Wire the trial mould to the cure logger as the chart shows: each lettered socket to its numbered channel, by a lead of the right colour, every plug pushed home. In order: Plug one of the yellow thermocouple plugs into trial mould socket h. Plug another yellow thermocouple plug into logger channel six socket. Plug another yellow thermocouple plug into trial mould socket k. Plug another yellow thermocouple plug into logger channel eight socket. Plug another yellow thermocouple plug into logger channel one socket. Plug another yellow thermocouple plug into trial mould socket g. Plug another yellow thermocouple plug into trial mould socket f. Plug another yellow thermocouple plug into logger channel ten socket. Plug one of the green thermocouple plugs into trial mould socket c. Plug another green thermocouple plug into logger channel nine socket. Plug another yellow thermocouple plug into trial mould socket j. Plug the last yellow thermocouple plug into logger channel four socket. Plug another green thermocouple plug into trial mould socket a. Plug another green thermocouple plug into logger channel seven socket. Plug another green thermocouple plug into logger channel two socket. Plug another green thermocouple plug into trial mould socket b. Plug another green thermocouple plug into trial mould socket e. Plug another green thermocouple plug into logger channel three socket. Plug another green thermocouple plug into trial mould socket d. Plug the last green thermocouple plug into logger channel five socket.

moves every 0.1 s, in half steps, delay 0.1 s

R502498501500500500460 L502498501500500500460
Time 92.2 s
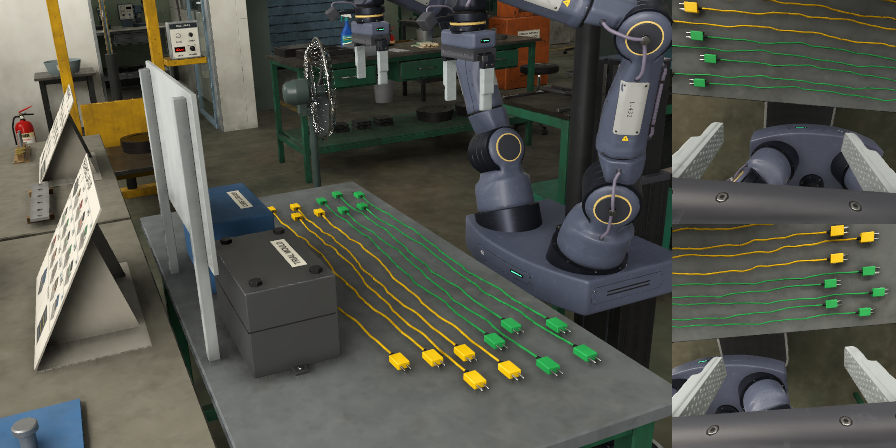C520 R519559660500600500464500593110e578530701 L558559572500600500463500593110e630528559

R493506506499504502460 L500508489497496501460
R479520516501508503460 L497522475497490501460
R460536527502516505500 L492538454495482502500
R443548538503522508500 L486552435492476503460
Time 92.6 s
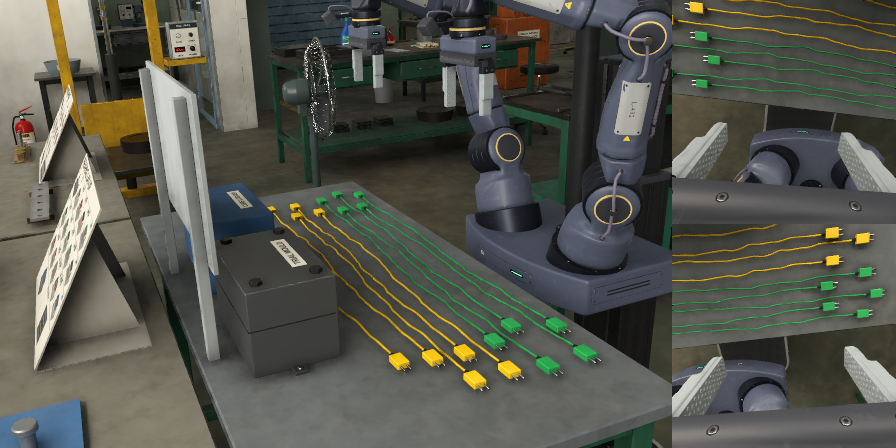C520 R516562662499600500468499595106e578530701 L557562568500600499459501591096e630528559

R430560544505526510460 L480566422490470505460
R425564546504528512460 L477570419487468506460
R424564548504530512460 L478570417487466506469
R422564547506532513473 L478570417487464506500
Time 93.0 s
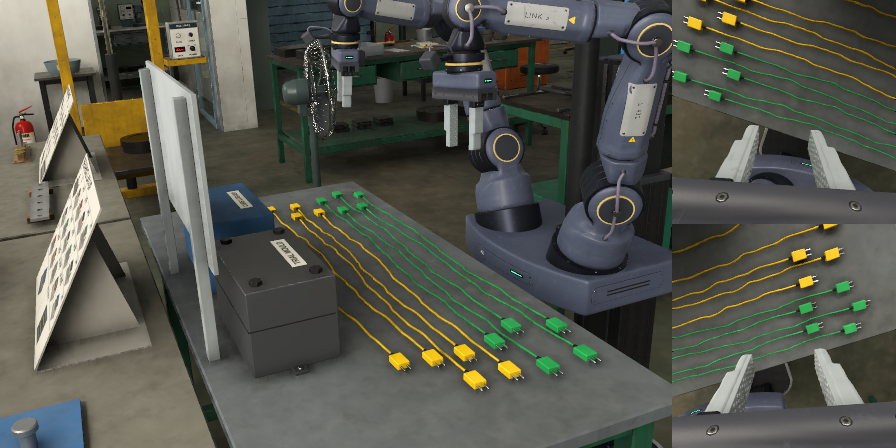C520 R498577672492600505490494599041e574531701 L552578549498599489437507577031e631529557

R423566544506532513500 L477570421487464506500
R419570544506534513500 L472570421487464506500
R420568542505536515500 L473568425486464508500
R420566540505536515500 L473566430486464508500
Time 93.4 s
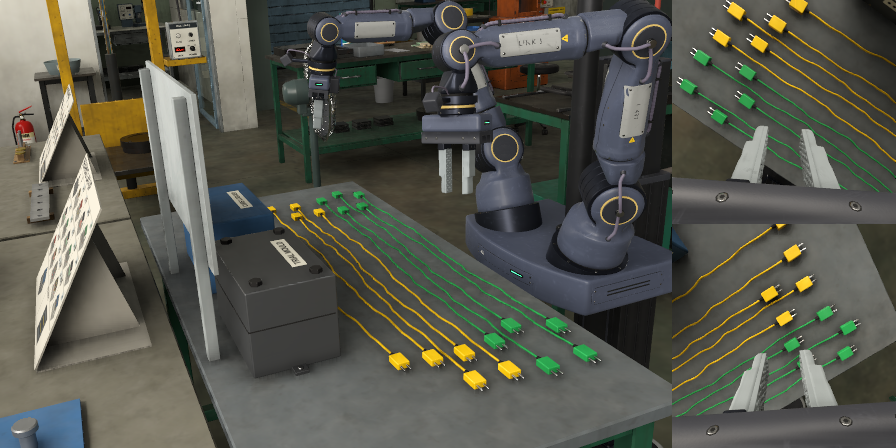C520 R481591681485598512516491598029e564534699 L546593532498598480419510557029e624529557

R424564535505536515500 L474562434487464506500
R426564532505536515500 L472560438487464506500
R429560529505536515500 L471558440485462505500
R432558526505536515500 L471554446485464507500
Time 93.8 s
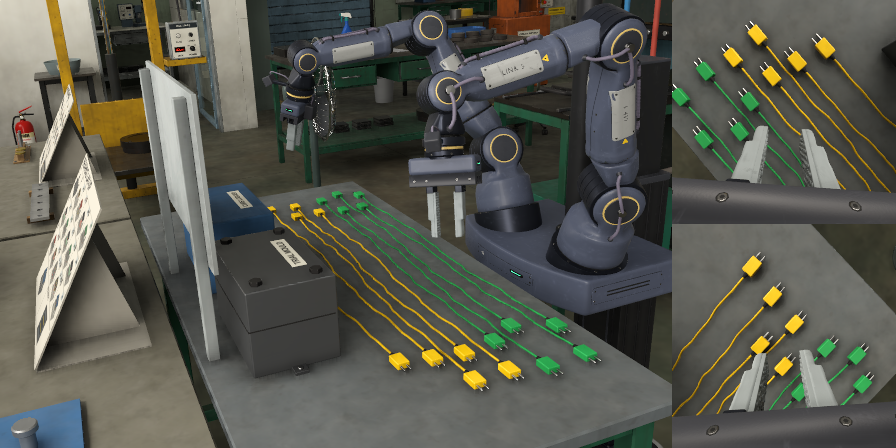C520 R465605689480596520542490590029e552539696 L540607519502595470406512532029e612531556

R436554521507536515500 L472552451486464508500
R438552517508536514500 L473552453487464506500
R440550511506536513500 L470550456487464506500
R443550510505536515500 L470546461487464506500
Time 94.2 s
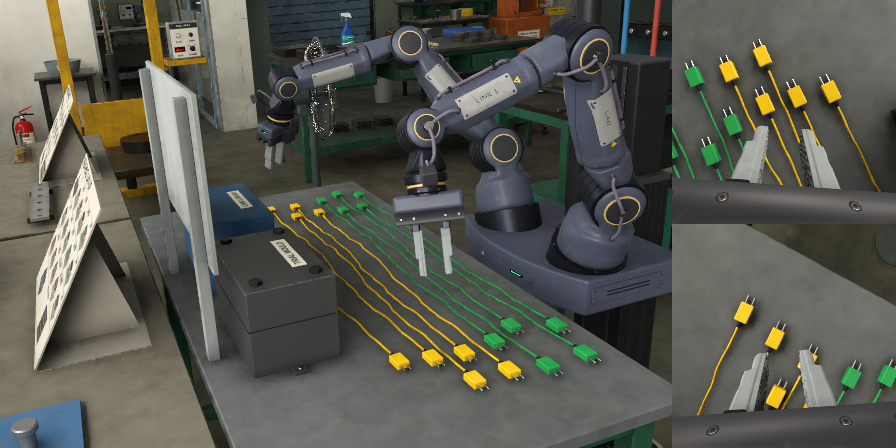C520 R451617693478593530565491575029e539547690 L533618509507592462401509505029e598536557

R448548508505538515500 L471544463487464506500
R451544505505538515500 L470544467487464506500
R456540498505534515500 L470542472487466506500
R459538495506534513500 L471538476487466506500
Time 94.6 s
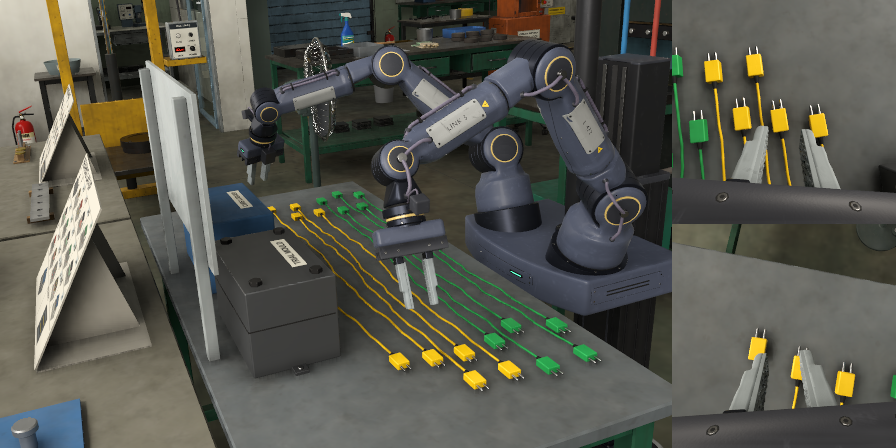C520 R441626694478590538582495557029e531555685 L527626502514589457402506481029e587542557

R467530496507528511500 L477528483489470507500
R476522495505522508500 L481522488492478505500
R488510498502514507500 L489512494495488502500
hold
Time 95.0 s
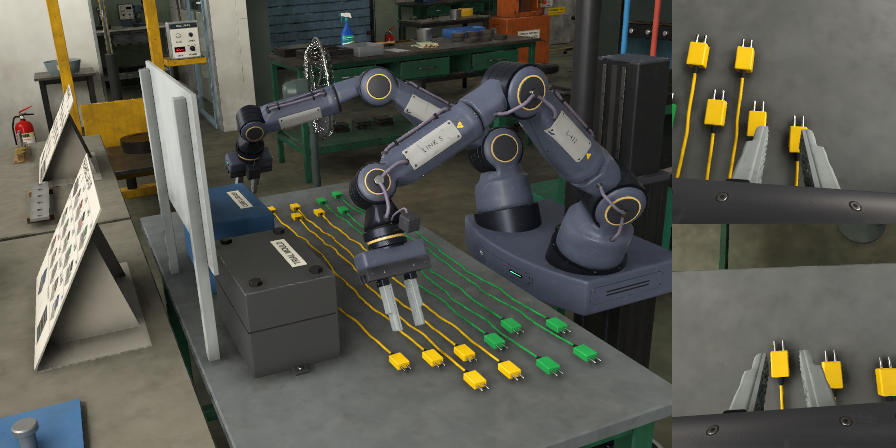C520 R434633693480587546592500540029e522567678 L522633499520587454408500461029e575552558

hold
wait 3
R503498499
R504498500 L504498500
L504496500
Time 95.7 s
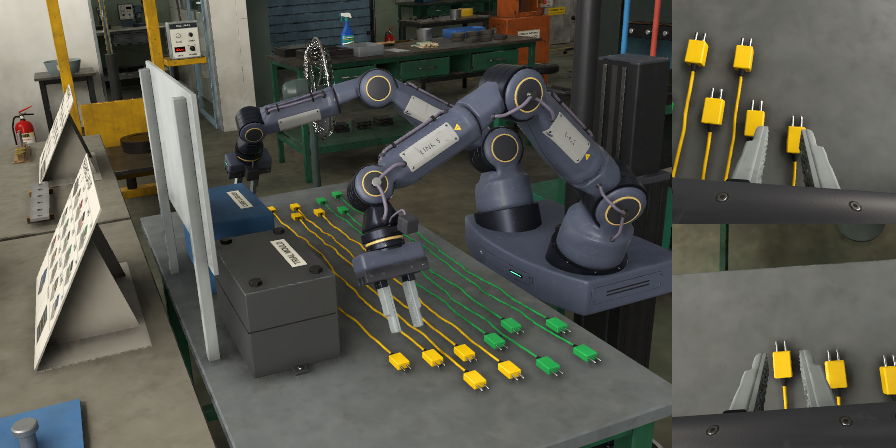C520 R434633693480587546592500539029e522566678 L521633499520587454408500461029e575552558

R504496500
L502498501
hold
R502500501 L500502500500498500500
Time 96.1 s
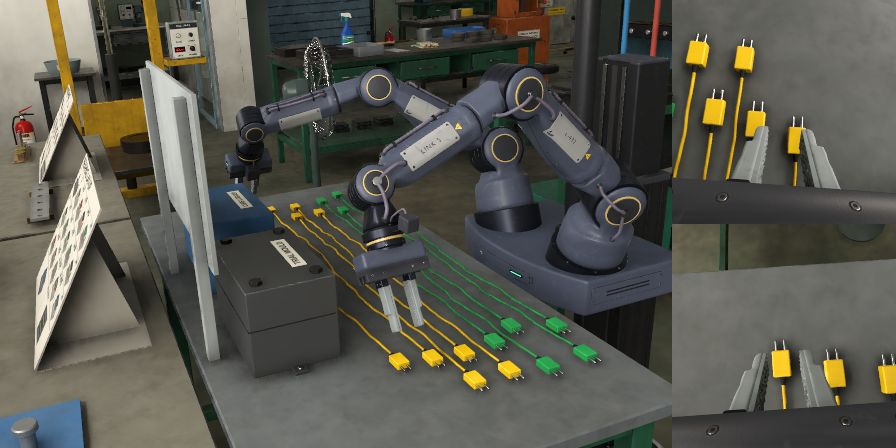C520 R434632693480587546592500539029e523566678 L522632499520587454408500461029e576551558

R498508499 L493508495
R497518497 L486516492
R497528497 L484526492
R498532499501498498500 L488530493
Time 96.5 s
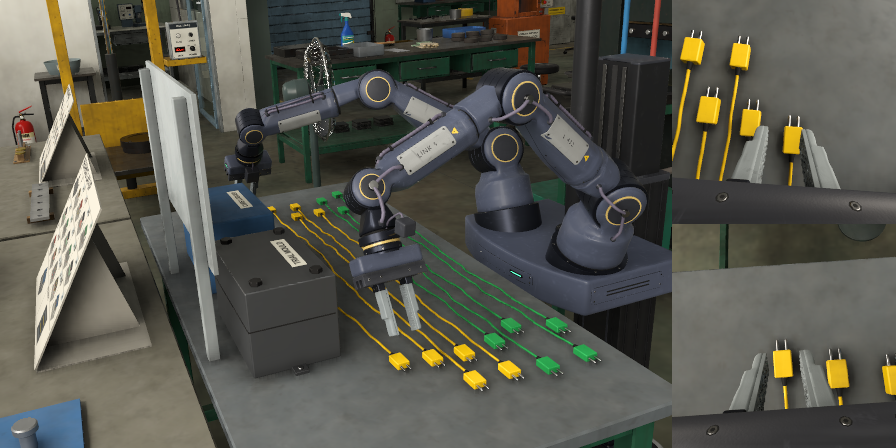C520 R434635692480587546592500539029e521568677 L519635498520587454408500460029e572555557

R500530500 L493530495499498502500
R503524499 L498528499
R503522499e492514503 L503526499
R502522501e492516505 L503524499
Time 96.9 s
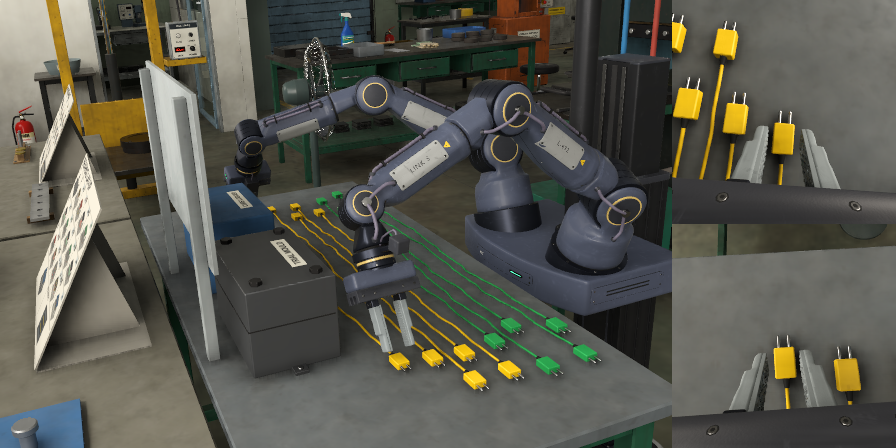C520 R433641692481587546592499540029e520571677 L518641497520587454409500460029e570558557

R502520501 L502520501
R503514499 L502514501
hold
hold
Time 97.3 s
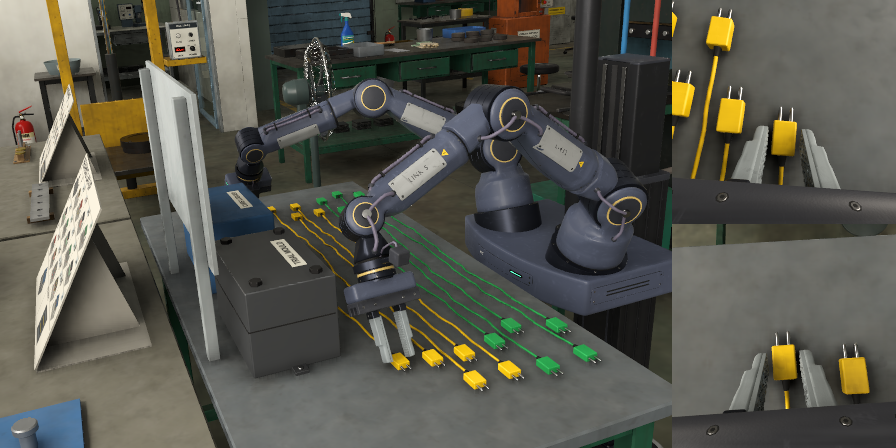C520 R433645692481587546592499540029e519572677 L518645497520586454409500460029e569560556

hold
R502498501500500500471 L502498501500500500471
hold
hold
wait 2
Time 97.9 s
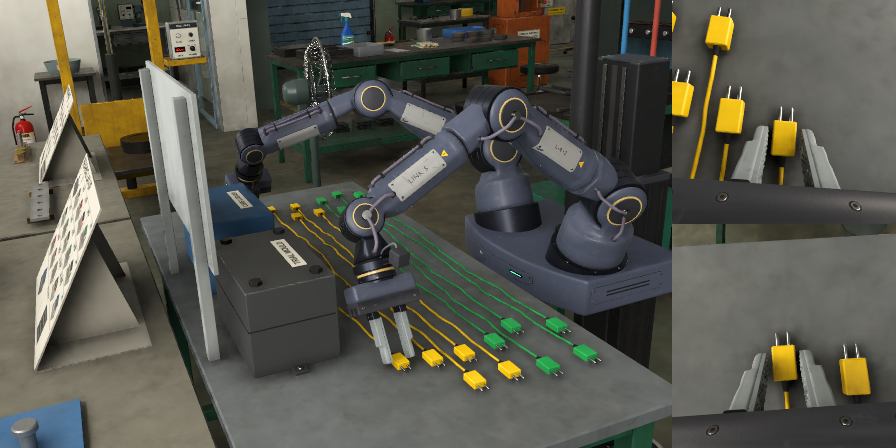C520 R433646692481587546592499540029e519573677 L518645497520586454409500460021e569560556

hold
hold
hold
R503494497 L502496501
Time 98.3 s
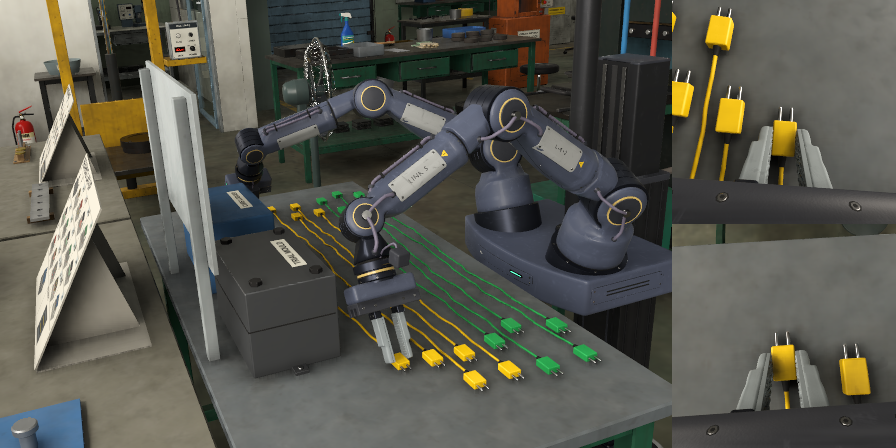C520 R433646692481587546592499540021e519573677 L518645497520586454409500460021e569560556

R507482494501498503500 L501482503502504501500
R509468486501492503500 L500466506502510501500
R517460472500480500500 L498458516500520500500
R525462458499470497500 L493460525500530500500
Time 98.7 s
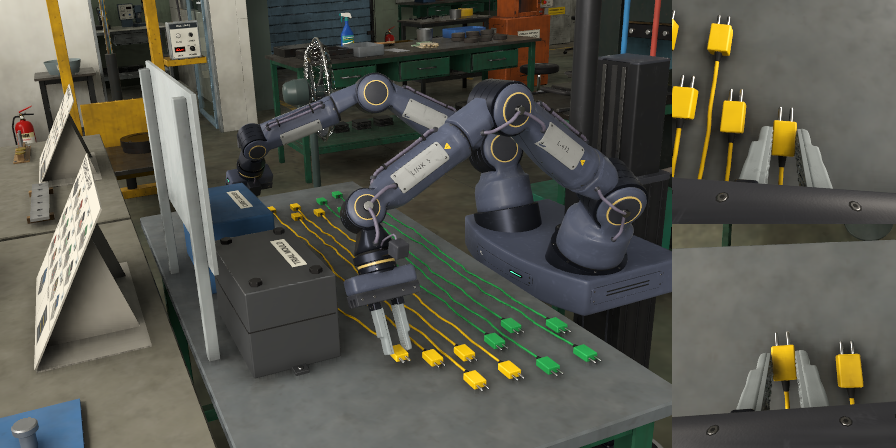C520 R435640689477586545589500546021e522567677 L517640498517587453406500466021e572556557

R532462437500464500500 L489460534500536500500
R538466427500462500500 L489466541500536500500
R546470413500462500500 L487470551500538500500
R550476408498464499500 L486474553500538500500
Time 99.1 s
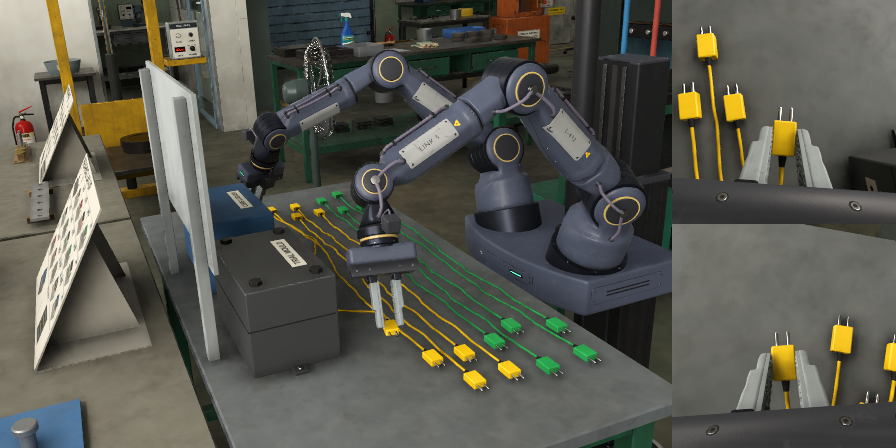C520 R441634677467586538575500566021e529557677 L515633506505587451401500489021e577549560

R552478398498462499500 L482478558500538500500
R554482398500462500500e530470494 L482484558500538500500
R552486402500464500500 L481488555500538500500
R552488398500464500500 L481490557501540503500
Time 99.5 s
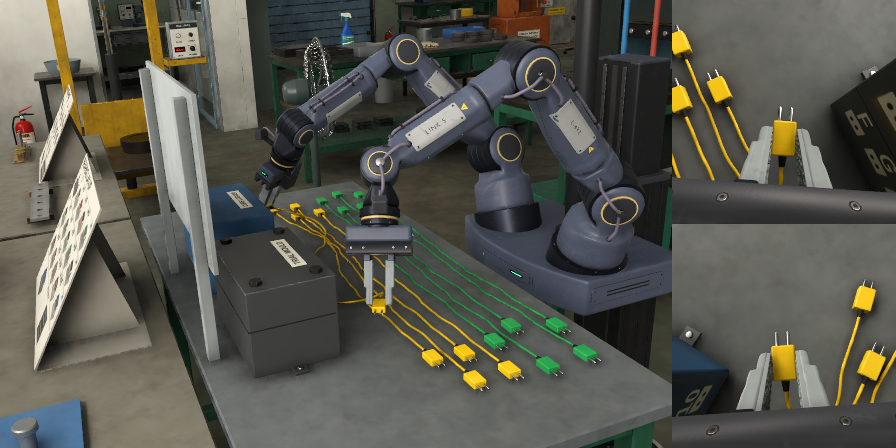C520 R452630655458586527554500584021e537548676 L511630517491587451402500518021e583543564

R551490400500464500500 L482494553502538501500
R549496399499462497500 L481498550500538500500
R548496401498462499500 L479502545500538500500
R544498407500462500500 L479502539500538500500
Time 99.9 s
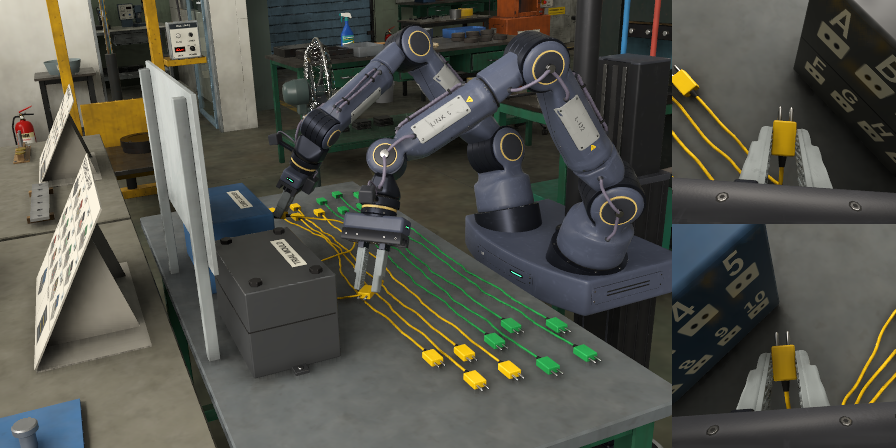C520 R463629631452587513526500597021e543543672 L505629530476587456413500548021e588540565

R540500412500462500500 L480504535500538500500
R535504419500462500500 L480506531499538502500
R530504428500462500500 L482508525501538503500
R526504431498460499500 L481510523502538501500
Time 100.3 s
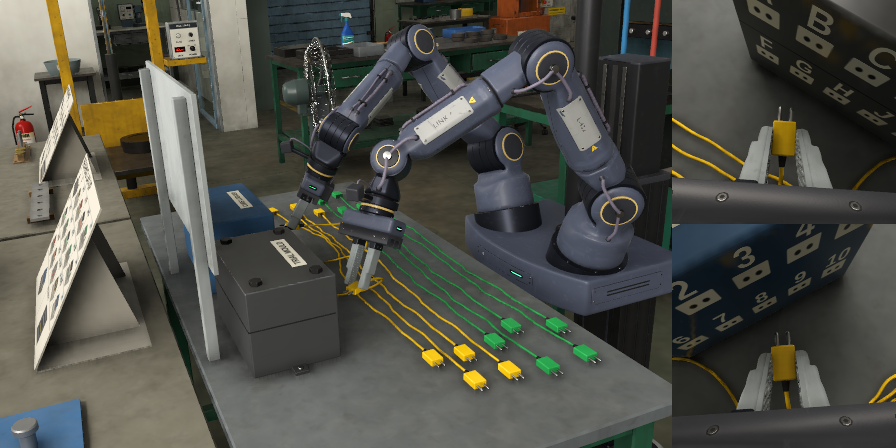C520 R470630614450587499498499600021e544543669 L501630536464586465430500571021e589539562

R520506441498462499500e484512503 L482510514500538500500
R515510448500462500500 L481512512500538500500
R509512454500464500500 L482512508500538500500
R503512458498472499500 L482512502500534500500
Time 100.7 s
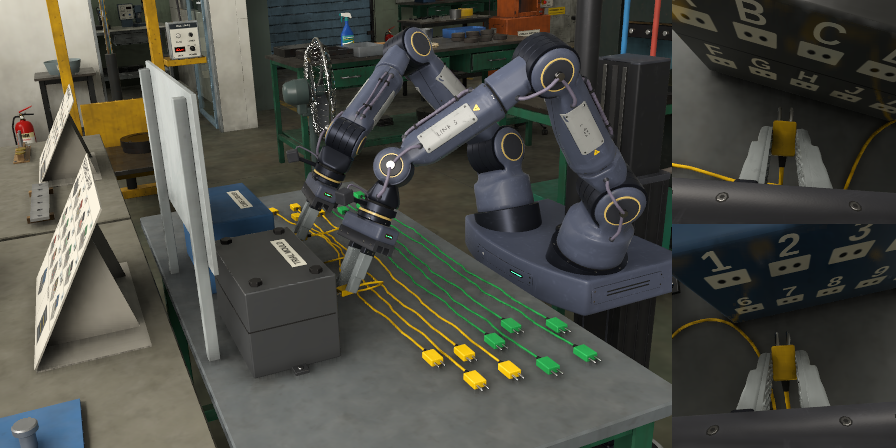C520 R473632602452587486470499596021e540545669 L496633539456587476452500588021e589542556

R491520467498484499500 L484510498499524502500
R482522474 L485510499501514503500
R486516486 L492506499
L500502500500502500500
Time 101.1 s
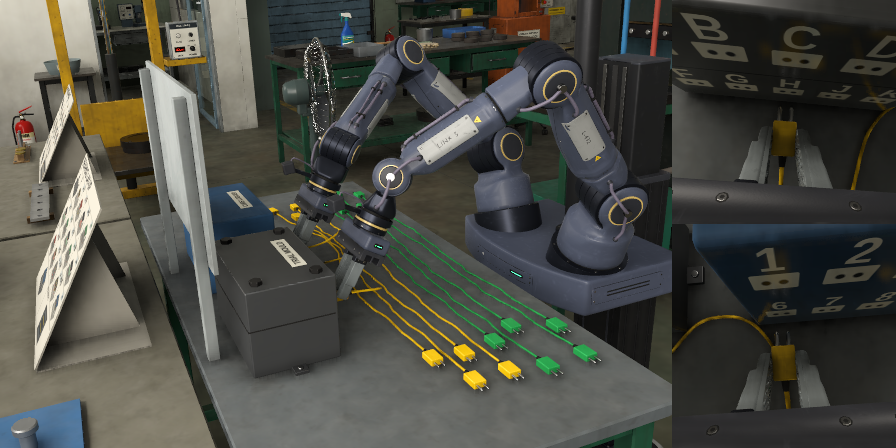C520 R471636596454587482464500593021e537549666 L493636538453586482463499593021e588544552

hold
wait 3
R501498503
L501498503
R501498503
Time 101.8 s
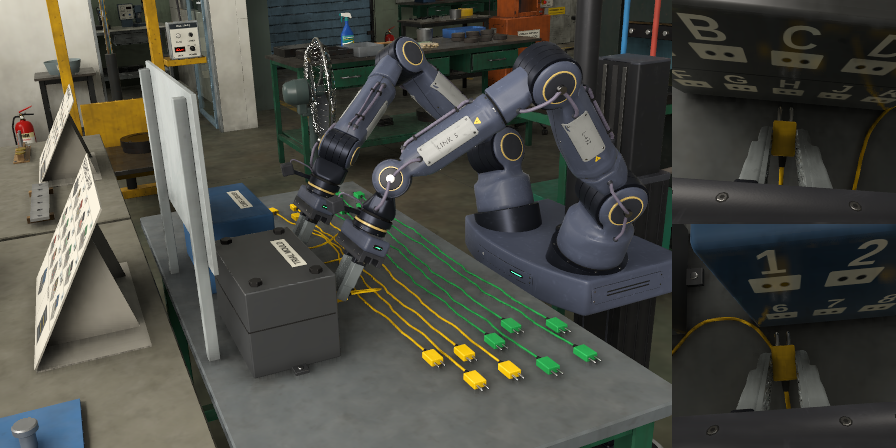C520 R471636596454587482464500593021e537550666 L493636538453586482463500593021e588544551

hold
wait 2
R496498499501500503500 L496498499
R493498497 L493498497
R491498496 L491498496499502497500
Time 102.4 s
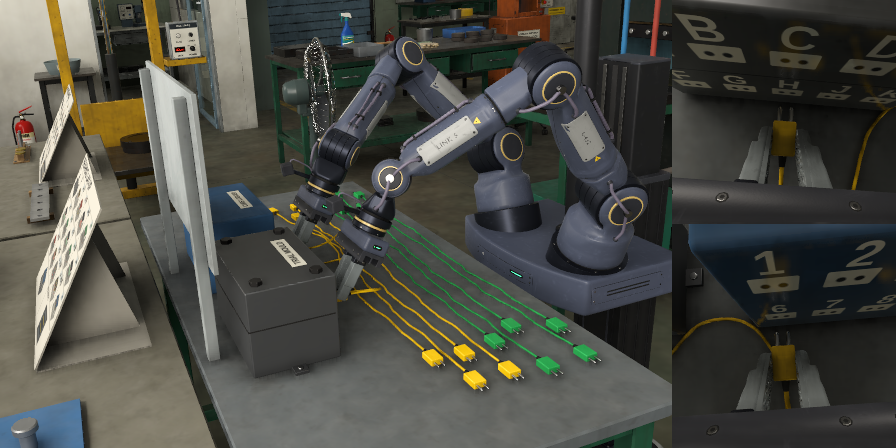C520 R470636596453587482464499593021e536550665 L493636538453586482463500593021e587545551

R488498498 L491498496
R488498498 L491498496
R491500496500498500500 L489498496
R489498496 L489498496
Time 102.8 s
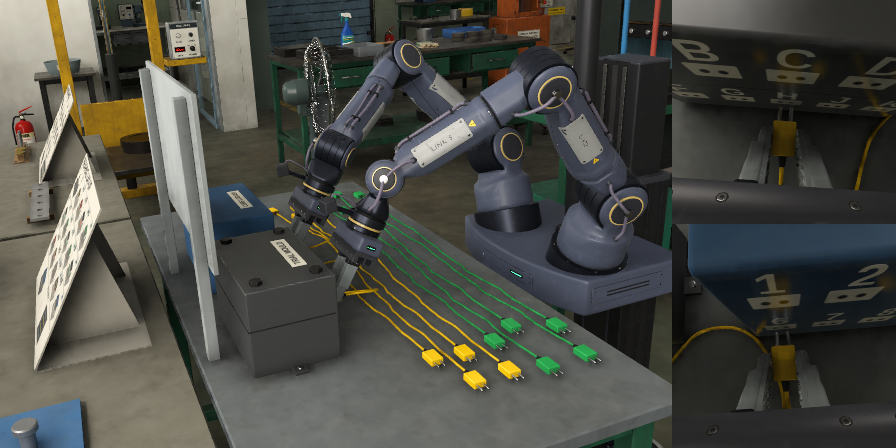C520 R467636595453587482464499593021e535551664 L490636537454587482464500593021e585546551

R489498496 L489498496
R493498497 L493498497
hold
hold
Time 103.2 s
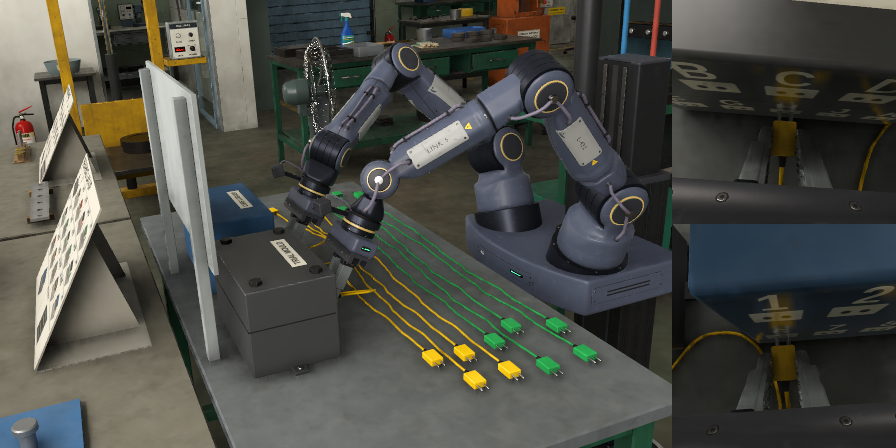C520 R466636595454587482463499593021e534553664 L489636537455587482464501593021e584547550

R491498496 L491498496
R483498494 L483498494
R479498492 L479498492
R478498491 L478500491
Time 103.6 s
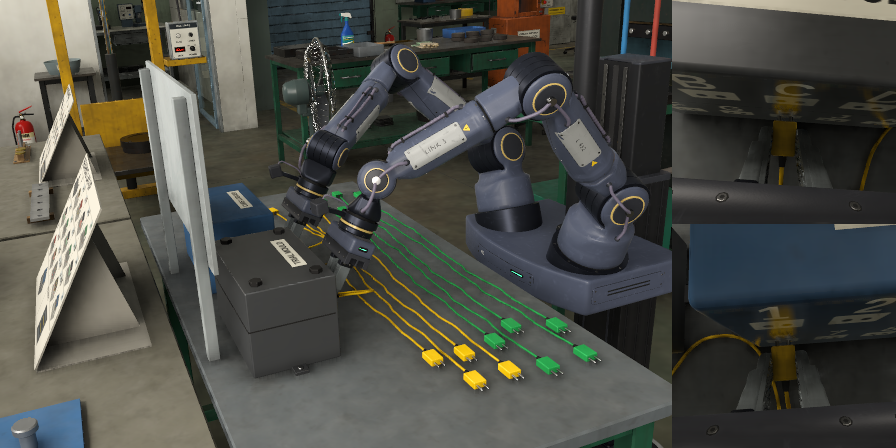C520 R465636594455587483463499593021e533554663 L487636536455588482464501593021e583549550

R479498492 L479500492
hold
R494498498 L494498498
R502498501 L502498501
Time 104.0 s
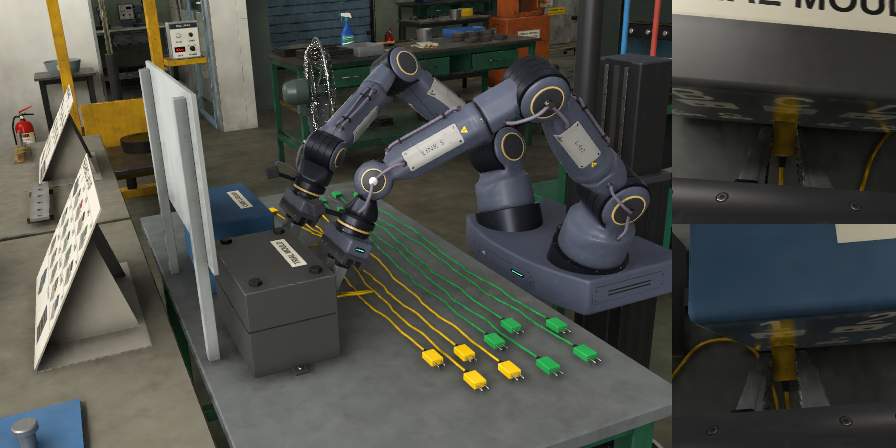C520 R464636594454587483463499593021e532555663 L486636536455588482464500593021e582549550

R504498501 L504498501
R504498501 L504498501
hold
hold
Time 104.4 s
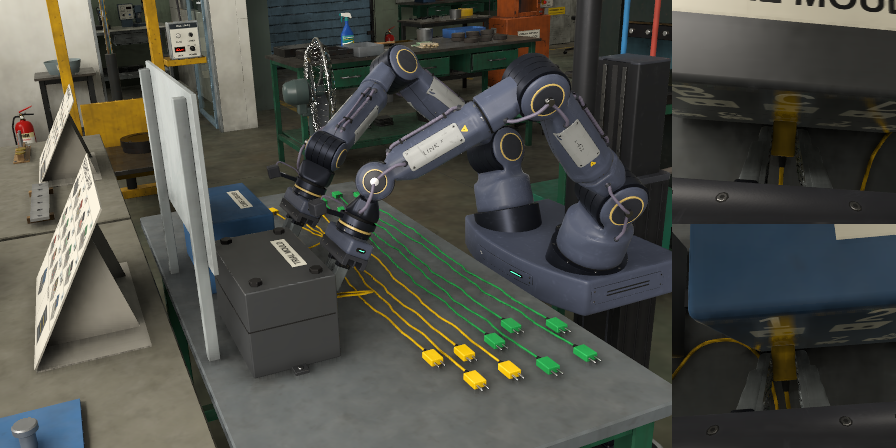C520 R464636594453587482463499593021e533554663 L486636536454587482464500593021e583548550

hold
hold
R504496501 L504496501
hold
L506496502
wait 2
R506496502500500500510 L506496502500500500510
R506496502500500500508 L506496502500500500508
hold
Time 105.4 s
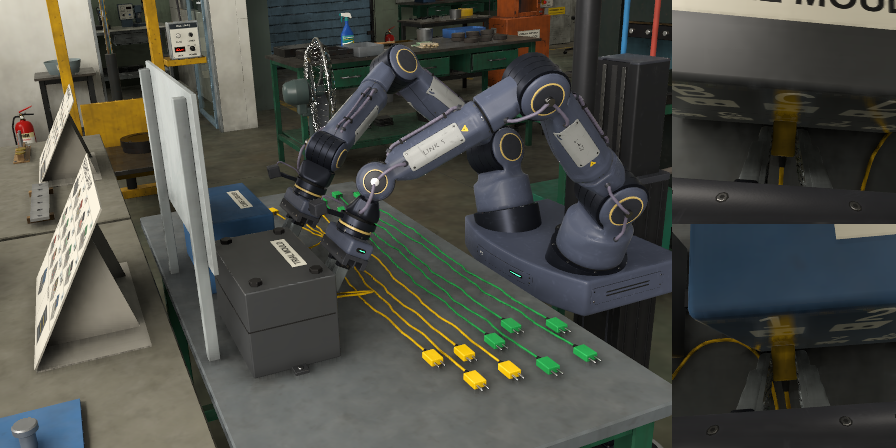C520 R464636594453587482463499593021e533553663 L486636536454587482464500593021e584548550

hold
R505490504 L506490502
R514476509 L515476506
R517462522500506500500 L526462504500494500500
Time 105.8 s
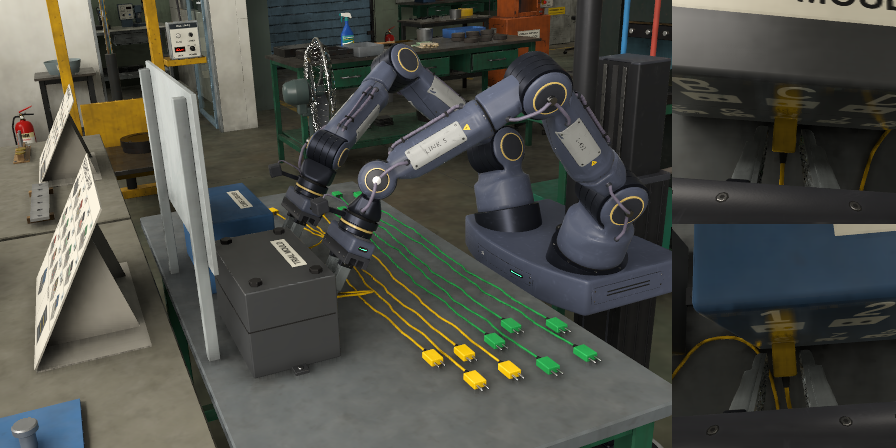C520 R465634594453587482463499593029e535552664 L488634536454587482464500593029e586547550

R514460535500516500500 L533460498500484500500
R508470546500526500500 L532470489500474500500
R502478552500534500500 L530478484500466500500
R498482557500538500500e514488509 L529482479500462500500
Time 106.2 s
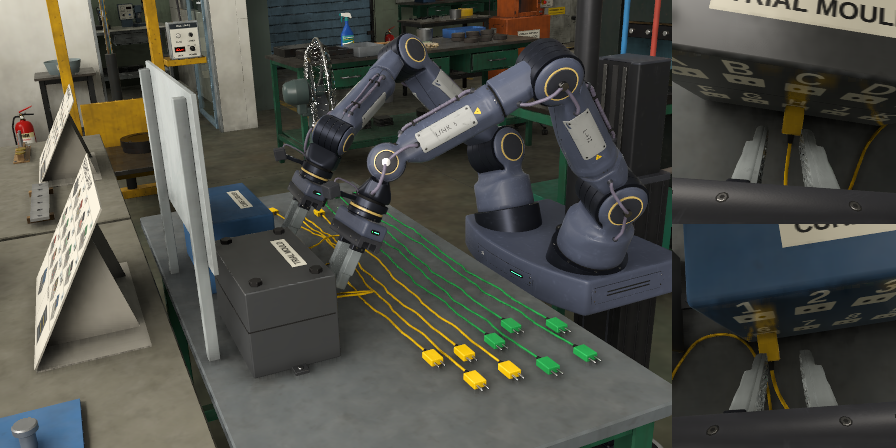C520 R467627602451587488476499597029e540546667 L494627535456587476452500588029e590542554

R494486566500540500500 L533486476500460500500
R491488576500538500500 L535490475498462499500e503492514
R490490582500538500500 L537490469498462499500
R487494589500538500500 L539492466500462500500
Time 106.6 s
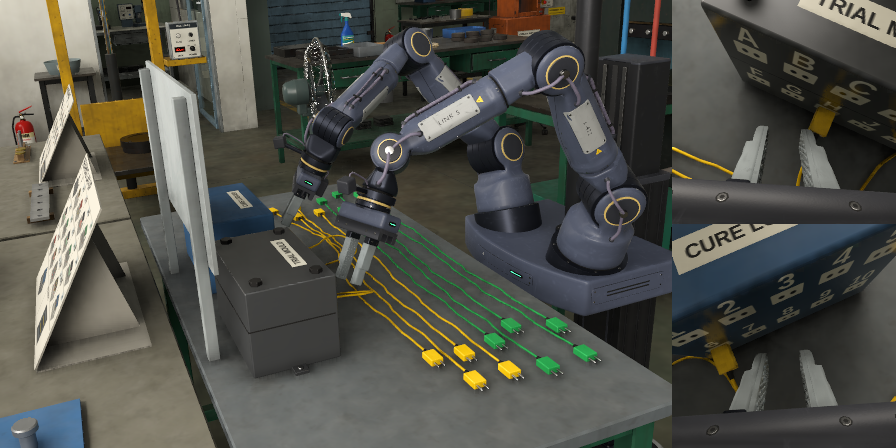C520 R465625616450587502504500600029e543543670 L500625530465587465429500571029e591539558

R483496601500540500500 L542496462500460500500
R482498604502538501500 L543500461500462500500
R481502611502538501500 L545502455500462500500
R480504614500538500500 L546504453500460500500
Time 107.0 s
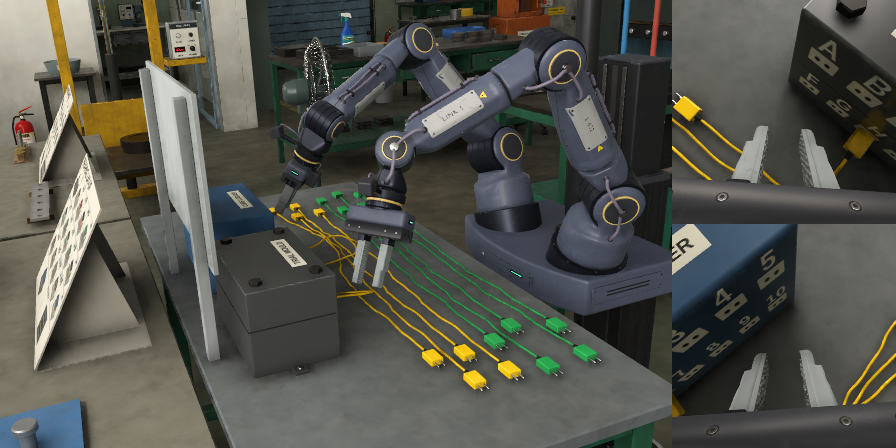C520 R461624637453587517532499595029e544542675 L509624521476587456412500548029e592538559

R478506614500538500500 L547508454498460499500
R476510615500538500500 L547512454498462499500
R478514609500536500500e483514521 L545514455500462500500
R479516612500538500500e479518522 L546518453500460500500
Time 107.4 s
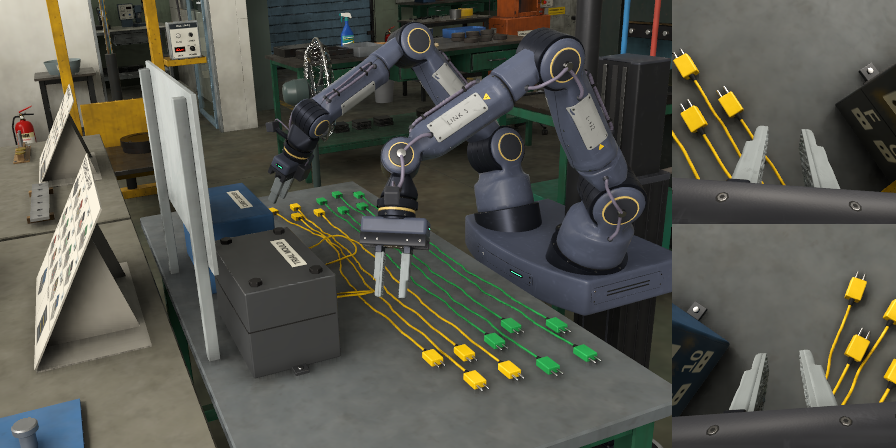C520 R456626661459587529557500582029e543543680 L518627511490587451402500521029e591539559

R479520605499538502500e477522517 L542520458500462500500
R479524601501538503500 L538524461500462500500
R482526592502538501500 L535526464500462500500
R488526572500538500500 L530528471500462500500
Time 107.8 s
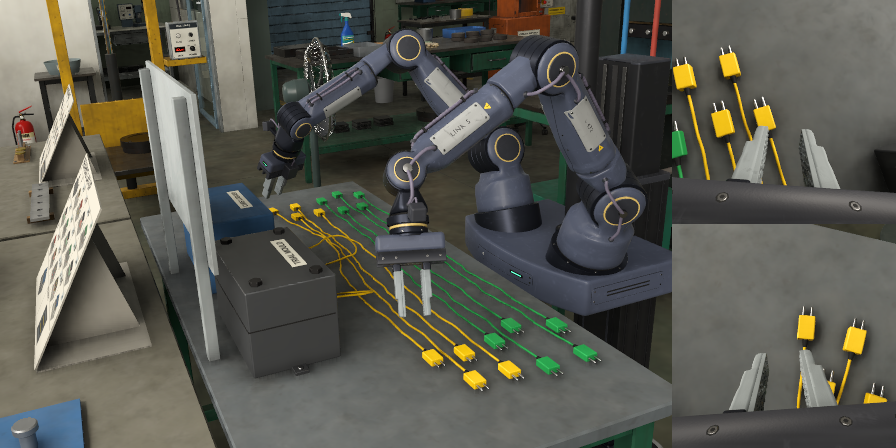C520 R452631684468586539578500563029e537548683 L527631502504587450400500492029e587542558

R492528555500536500500 L525530480500464500500
R497528537500532500500 L518528487500470500500
R499524521502526501500 L511522493500476500500
R502514507501514503500 L507514498500484500500
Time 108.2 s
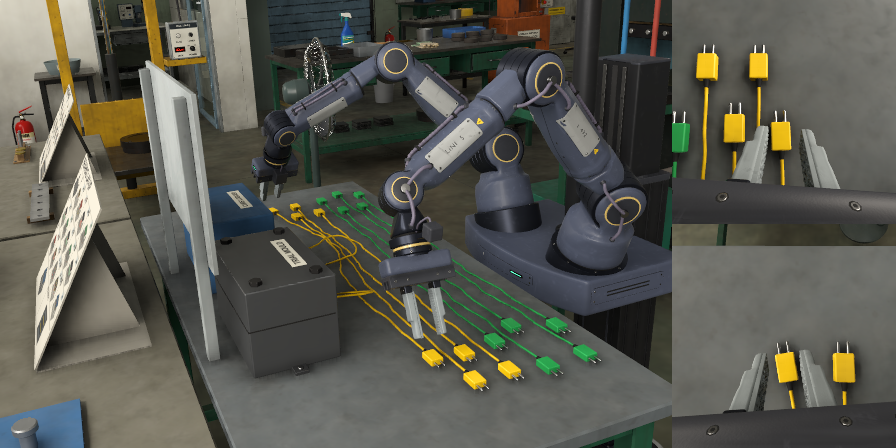C520 R450638694479587546591500542029e531554682 L531638498516587453405500468029e581547557

R504504501499506502500
hold
hold
hold
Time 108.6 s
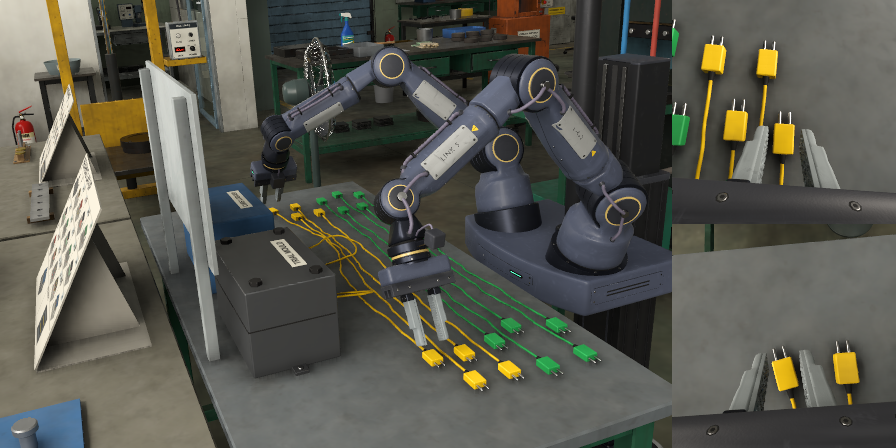C520 R450639695481587546593501537029e531555681 L531639498518587454407500463029e580548557

hold
hold
R501498498 L501500498
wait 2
R500498500
hold
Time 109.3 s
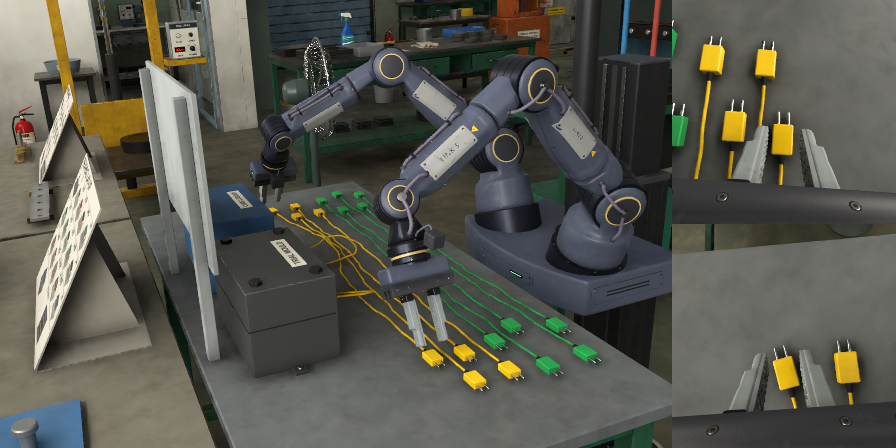C520 R450639694481586546593501537029e531555681 L531639498518587454407500464029e580548557

R503500499500498500500
R507502494501490498500 L502506501500498500500
R509504488501480498500 L502514501500496500500
R506508489500474500500 L502520501498496499500
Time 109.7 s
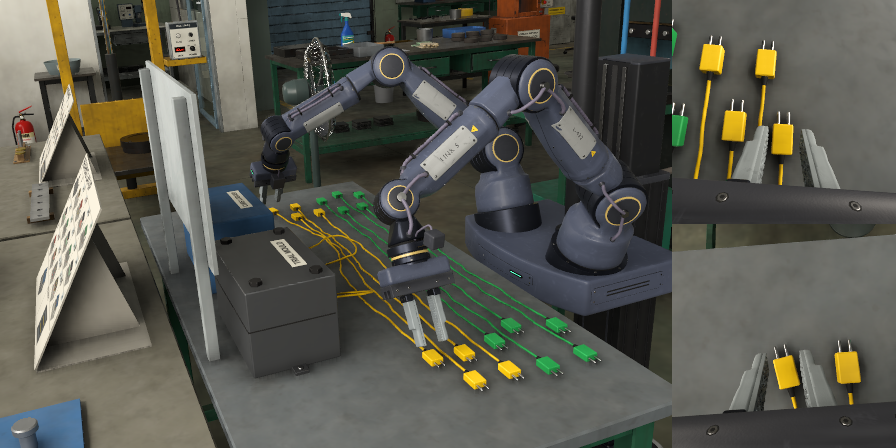C520 R450639694480587546592500540029e531555681 L531640498519587454407500463029e580548557

R505512493500474500500 L502524501
R503518497 L502520501
R503522497500494500500 L503516499
R503520499 L503508499
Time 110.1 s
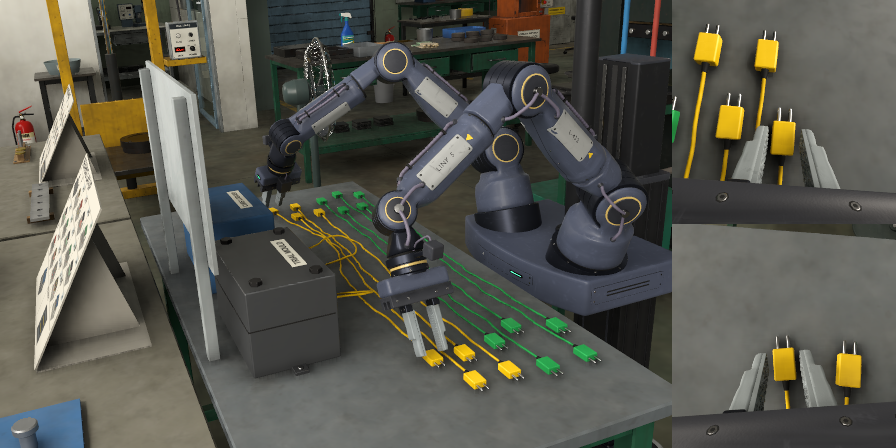C520 R450642692473587542584499554029e533553683 L531644498520586453408500461029e577550557

R502514501
R502506501
hold
hold
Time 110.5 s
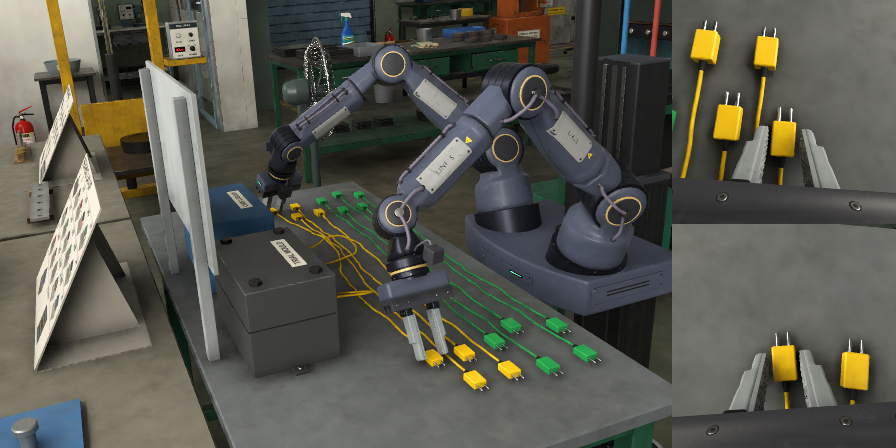C520 R450646692473586542584499555029e532554682 L531645498520586453408500461029e577551557

R502498501500500500471 L502500501501500503471
hold
L502498501500500500500
L502498501
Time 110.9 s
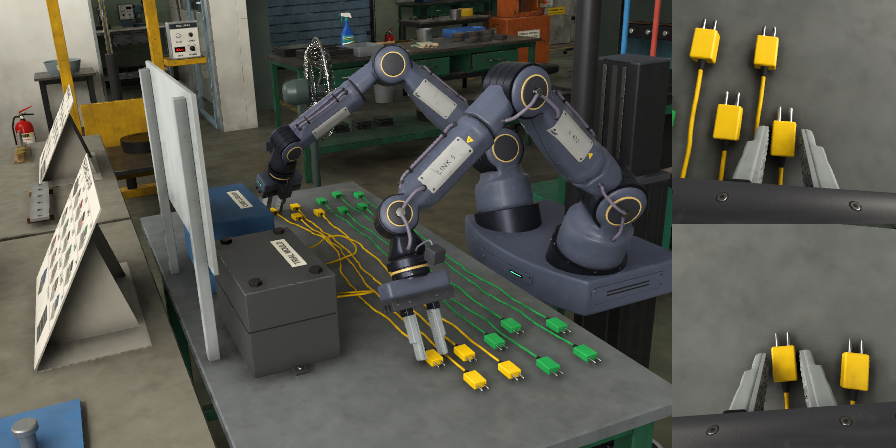C520 R450646692473587542584499555029e532554682 L531646498519587454408500461022e577551557

hold
hold
R503496499 L502496501
R503484497 L500484504500502500500
R504470491500496500500 L496468509500508500500
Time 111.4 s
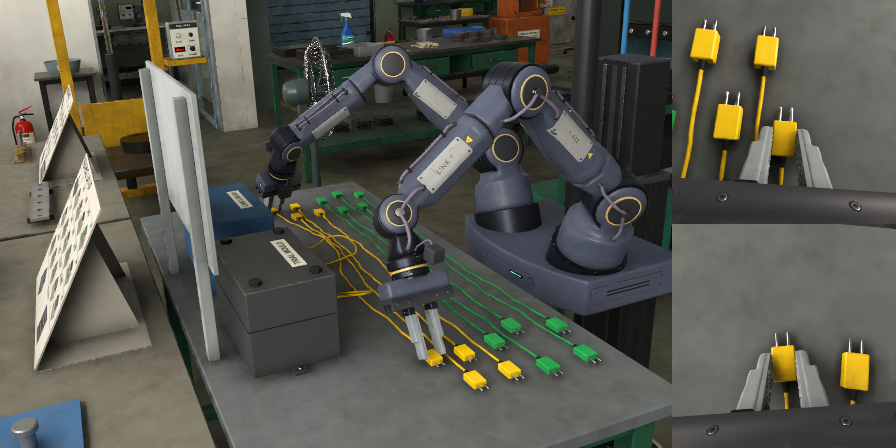C520 R450646692473587542584499555021e532553682 L531645498519586454408500462021e577550557

R507462481500484500500 L490460522500518500500
R509462469500474500500 L481458533500528500500
R512464457499470502500 L473460550500534500500
R515466444498468499500 L464464561500538500500
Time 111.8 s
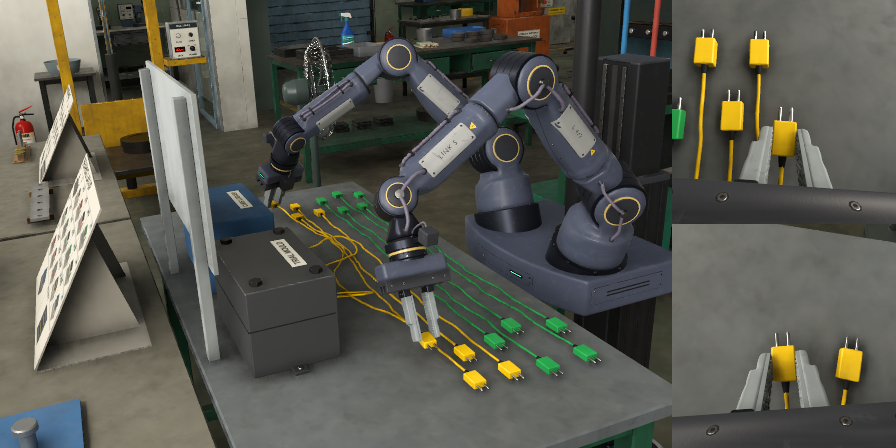C520 R452638687468586538576499565021e538548683 L528637504512586451403500476021e583544561

R520470435500466500500e525478507 L458470572500538500500
R523474428500464500500 L456474575500538500500
R523478423500464500500 L454480581502538501500
R523480417498466499500 L451484584502538501500
